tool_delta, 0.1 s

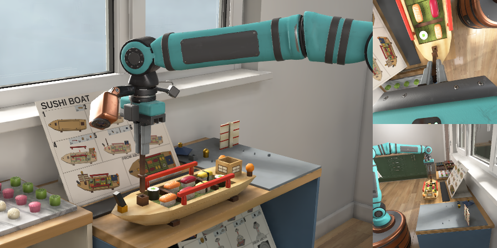R -96 402 1291, 0 100 0, 72 0 -70, 9. Camera 596, 1 25 97, 100 -2 0

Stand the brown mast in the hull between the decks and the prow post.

R500499504500500500496
